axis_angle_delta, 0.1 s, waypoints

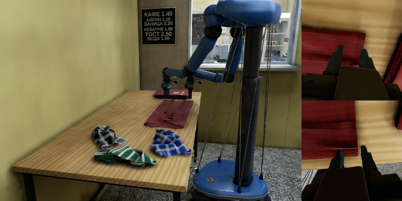R 415 -76 855, 0 -1 -100, 51 -86 0, 40. L 594 27 854, 0 1 -100, 30 -95 -1, 40. Base. Camera -670 1751 1359, 62 -74 -25, -77 -64 -2

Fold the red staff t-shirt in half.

right position: 0.0 0.5 -2.0; rotation: 0.10 0.03 -0.99 3.9
left position: 0.4 -0.8 -1.9; rotation: -0.03 -0.03 1.00 7.9
base: 0.0 0.0 0.0
